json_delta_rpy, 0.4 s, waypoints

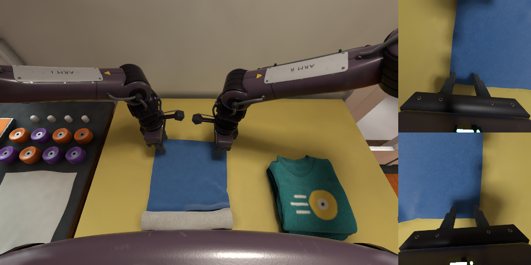R 461 -64 822, -1 10 -99, 100 0 -1, 40. L 475 128 824, 0 -11 -99, -100 1 0, 42. Base. Head 0 56. Camera 128 0 1416, 55 0 -83, 0 -100 0

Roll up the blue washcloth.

{"right": {"position": {"x": 1.7, "y": 0.0, "z": -23.1}, "rotation": {"roll": 0.0, "pitch": -0.5, "yaw": 0.0}}, "left": {"position": {"x": -0.6, "y": 0.5, "z": -25.6}, "rotation": {"roll": 0.0, "pitch": 0.4, "yaw": 0.5}}, "base": {"forward": -0.1, "left": 0.0, "turn_left": 0.0}}
